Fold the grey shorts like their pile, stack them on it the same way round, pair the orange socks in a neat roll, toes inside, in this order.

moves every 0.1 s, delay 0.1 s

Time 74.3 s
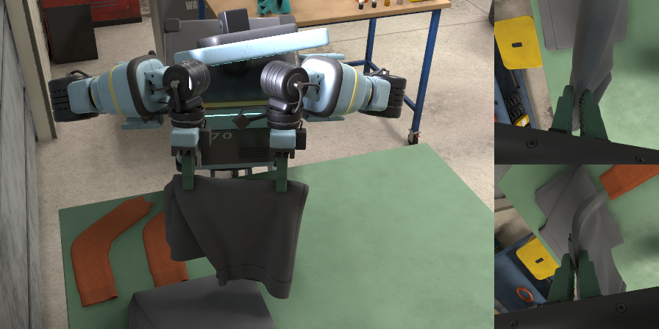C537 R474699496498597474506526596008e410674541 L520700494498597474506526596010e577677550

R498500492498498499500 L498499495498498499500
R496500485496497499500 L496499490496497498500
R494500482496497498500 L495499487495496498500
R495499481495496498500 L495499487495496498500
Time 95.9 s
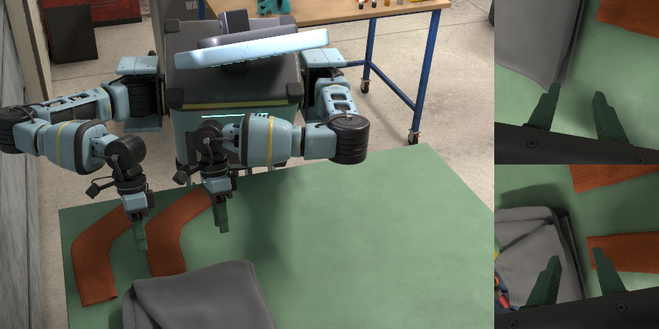C537 R444749506512593464472538588040e367704558 L488750520511593464472538588041e559699541

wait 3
R500500499 B499499501
hold
R501500499 B498498501
R501500498 B497497502
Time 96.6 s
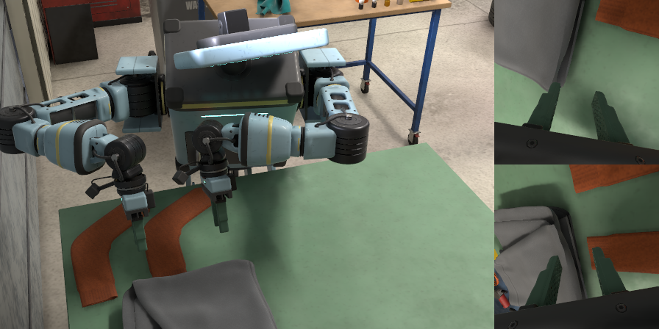C537 R444749506512593464472538588040e367704558 L488750520511593464472538588041e559699541

R501500497500501500500 B496497503
R501500497 B496496503
R502500497 B495495503
R502500496 B494495503
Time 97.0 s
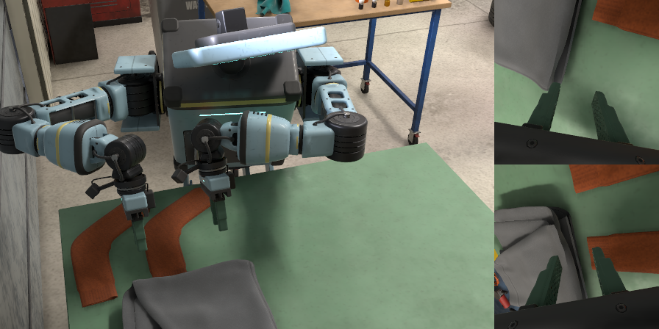C537 R444749506512593464472538588040e367704557 L487750522511593464471538588041e558699543

R502500496500501500500 B494494504
R503500496 B493494505
R503500495500501500500 B493493505
R503500495500501500500 B492492505
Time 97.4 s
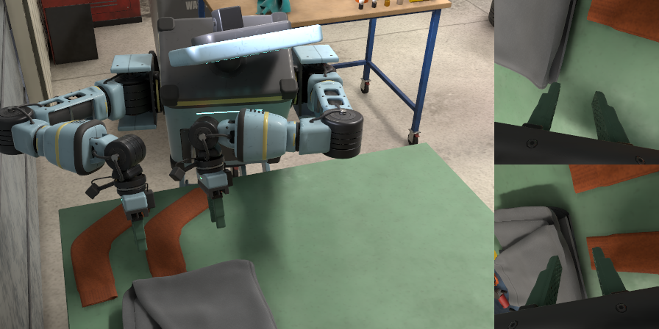C537 R444750506512593465471537588040e367704557 L486750525512593464470538588041e556699546

R503500494500501500500e505496496 B492492505
R503500494500502500500 B491492506
R504499494 B491491507
R504500494500501500500 B490491507
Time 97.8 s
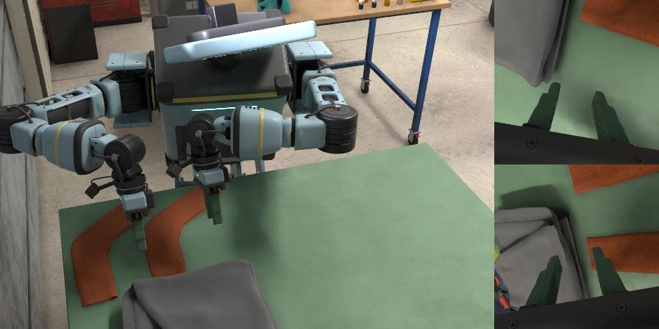C537 R444749506512593465472537588040e367702556 L484750528512593465468538587041e554699551

R503500493500502500500 B490490507
R503500493 B489490507
R504500492500501500500 B489489507
R505500492500501500500 B489489507
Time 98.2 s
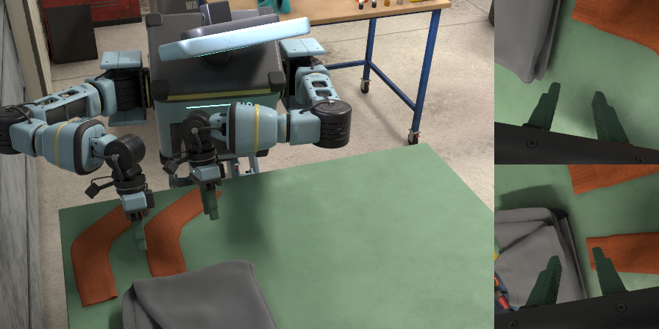C537 R444749506512593465472537588040e366702555 L481750532513593465466538586041e551699556

R504500492500502500500 B488489508
R504500492 B488489508
R505500493499502500500 B488489508
R504500492 B488488508
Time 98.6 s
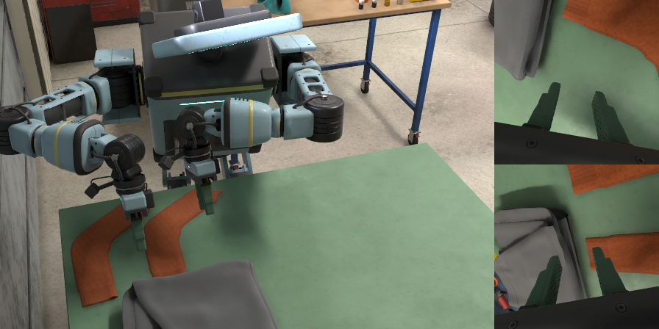C537 R444749506511593465472537588040e366702555 L478750537514593465464538585041e548699562

R504500492500502500500 B488488508
R504500492 B488488508
R505500492500502500500 B488488508
R505500491 B488488509
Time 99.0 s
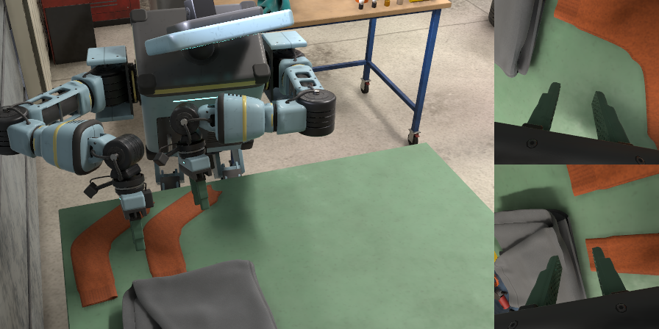C537 R443749507511593464472537588040e365702555 L474750542515593466462538584041e543699570

R505500491500501500500 B488489509
R504500492500502500500 B487489508
R505500493500502500500 B488489508
R504500492500502500500 B488488508
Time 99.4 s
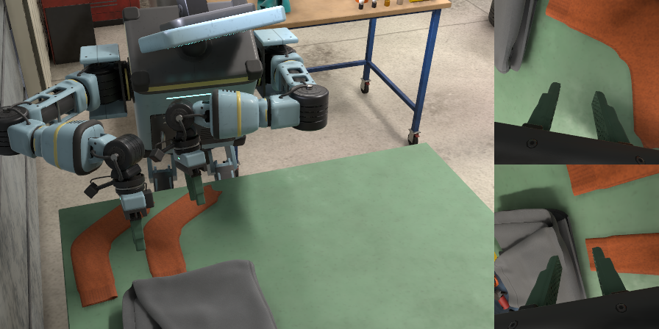C537 R443749507511593464472537588040e365702555 L472750546516593466460538584041e540699575

R504500491 B488489508
R504500492500501500500e506496497 B489489507
R505499493499502500500 B489489507
R504500493 B489490507
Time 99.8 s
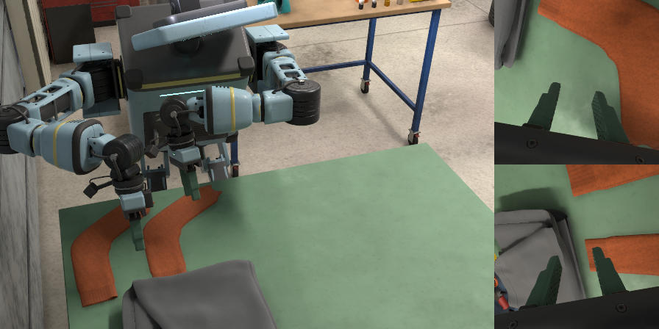C537 R443749507511593464472537588040e365702555 L469750550517593466458538583041e536699581

R503500493500501500500 B490490507
R504500493500502500500 B490491507
R504500493 B490491507
R503500494500501500500 B491491506
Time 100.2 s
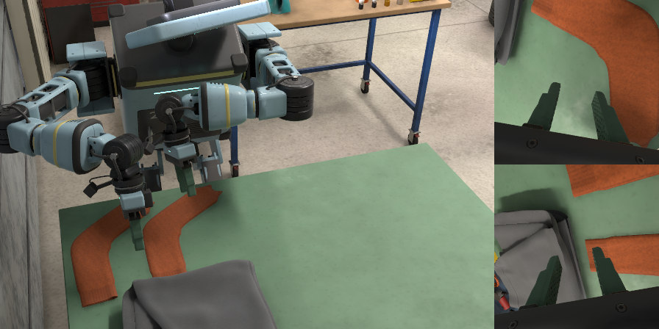C537 R443750507511593464472537588040e365702555 L466750553517593467456538582041e532699586

R503500495500501500500 B492492505
R502501495 B492492505
R503500495500501500500 B492493505
R503499495 B493494505
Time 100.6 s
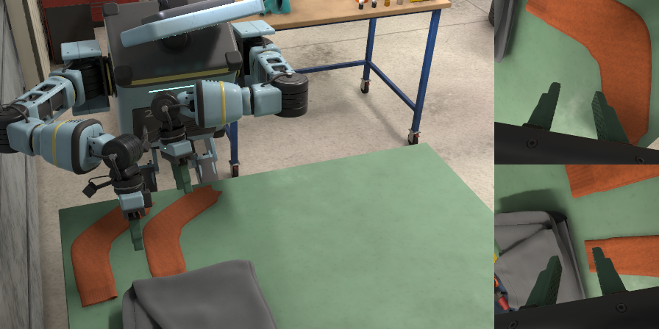C537 R442749507511593464472537588040e364702556 L463750556518593467455538581041e529699590

R503500496500501500500 B494494504
R503501496500501500500 B495494504
R501501496 B495495504
R501500497 B495496503
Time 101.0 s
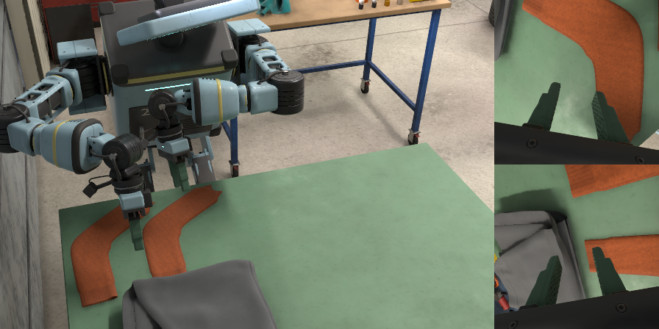C537 R442749507511593464472537588040e365702556 L461750558518593467454538580041e527699593

R502499498500501500500 B496497502
B497497502
R501500498
B499499501
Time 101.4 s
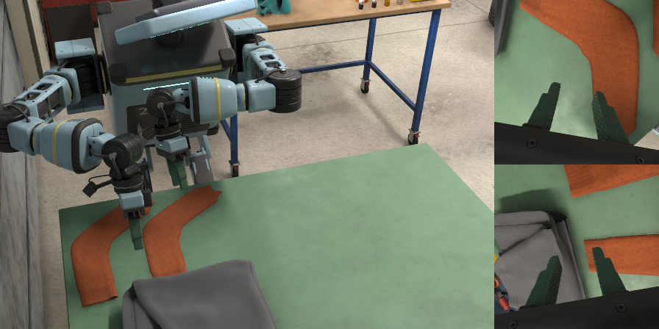C537 R442749507511593464472537589040e365702556 L461750560519593467453538580041e526699595

hold
hold
hold
hold
R495501498501500501500 L497500501500495503500
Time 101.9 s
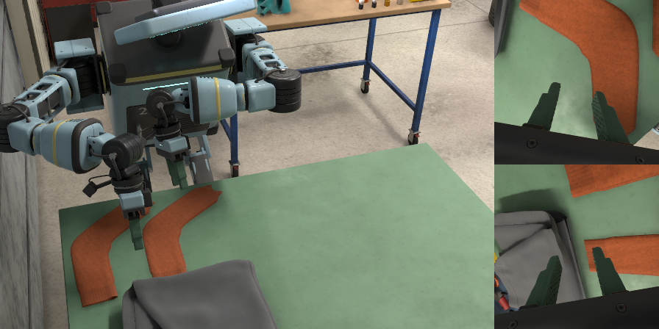C537 R442749507511593464472537588040e365702556 L460750560519593467453538580041e525699595

R491501497503500502500 L493500502500491506500
R489502497503500503500 L491501502500489507500
R489502497503500503500 L492501501500488507500
R490502497503500503500 L492501502500488507500
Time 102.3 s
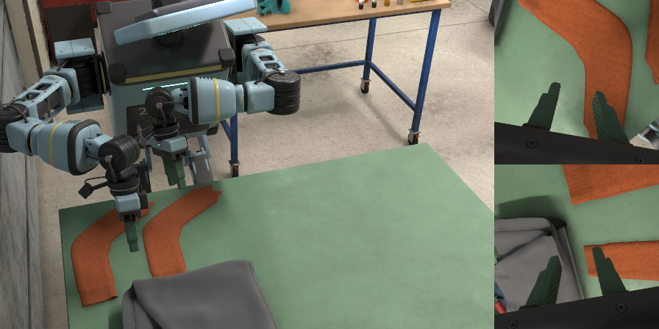C537 R439750506509594467471534590040e364702557 L458750560516594469442534574041e525701595

R490502497503500502500 L492501502500489506500
R490503497503500502500 L492501502500489506500
R490503497503500503500 L491501502500488506500
R491503497503500503500 L491501502501487506500
